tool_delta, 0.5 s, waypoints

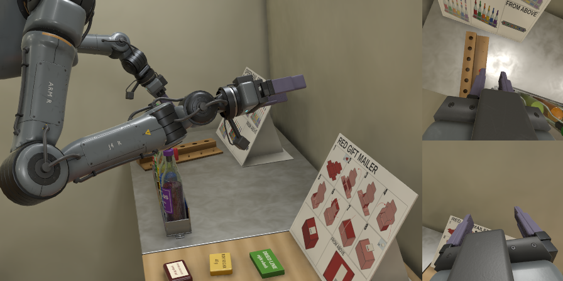R 138 326 1259, 94 -3 34, 29 -47 -83, 94. L -194 566 2077, 49 86 16, 33 -1 -94, 32. Base. Camera 788, -3 32 95, 100 9 0

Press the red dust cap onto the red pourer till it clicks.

R501500500500500501500 L463462584506500492500 B499500500
